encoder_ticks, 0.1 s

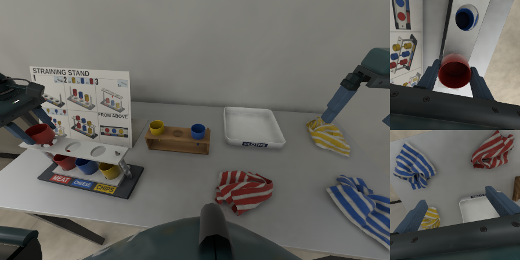R joints -16 129 32 111 -52 86 -144, 375 -300 295, 0 0 -100, 0 100 0, 110. L joints 108 88 -95 102 93 -102 100, 370 481 185, 0 0 -100, -100 9 0, 53. Torso joints 394. Base. Head 6 43. Camera 112 8 477, 73 7 -68, 10 -100 0
1862,3513,2415,3307,1460,3032,410,110,3275,3046,967,3213,3111,886,3185,53,394,0,0,2048,2112,2537

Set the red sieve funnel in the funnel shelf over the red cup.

1862,3513,2415,3307,1460,3032,410,110,3260,3051,960,3218,3105,908,3184,51,394,0,0,2048,2112,2537
